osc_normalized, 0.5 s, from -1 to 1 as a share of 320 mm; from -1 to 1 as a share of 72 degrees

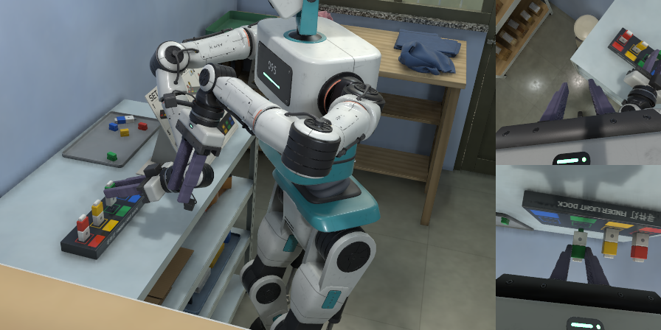R 526 -122 95, 73 -57 -37, 62 78 1, 29. L 425 170 252, 34 4 -94, 12 -99 0, 46. Base. Camera 708 1246 962, -33 -80 -50, -93 35 4

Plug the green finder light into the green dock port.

[-0.004, -0.001, -0.032, -0.007, 0.002, 0.001, 0.72, 0.000, 0.000, 0.000, 0.000, 0.000, 0.000, 0.29, 0.000, 0.000, 0.000]
